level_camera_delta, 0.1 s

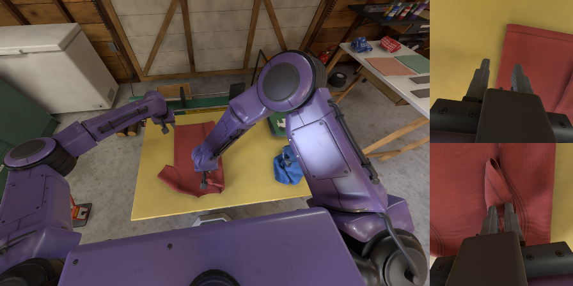R -38 654 259, -1 99 17, 99 -1 13, 12. L -237 585 472, -3 97 24, 99 0 13, 36. Base. Head -8 58. Camera 686, 0 85 53, 100 0 0

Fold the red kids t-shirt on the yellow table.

R476501495500500500500 L500506510499500500500
